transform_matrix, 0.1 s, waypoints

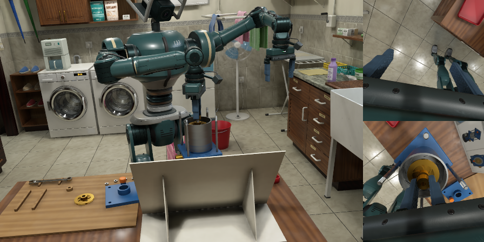R 481 -23 1102, 0 1 -100, 78 -63 -1, 21. L 395 406 1168, 0 0 -100, 0 -100 0, 110. Base. Camera 1488 -484 1463, -88 35 -33, 39 92 -6
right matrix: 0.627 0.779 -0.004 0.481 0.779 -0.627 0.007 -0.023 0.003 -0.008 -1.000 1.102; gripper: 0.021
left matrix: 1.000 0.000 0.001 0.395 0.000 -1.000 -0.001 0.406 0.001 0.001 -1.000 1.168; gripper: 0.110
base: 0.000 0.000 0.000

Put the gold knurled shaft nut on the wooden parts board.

right matrix: 0.632 0.775 -0.004 0.480 0.775 -0.632 0.009 -0.024 0.004 -0.009 -1.000 1.118; gripper: 0.000
left matrix: 1.000 0.000 0.001 0.395 0.000 -1.000 -0.001 0.405 0.001 0.001 -1.000 1.168
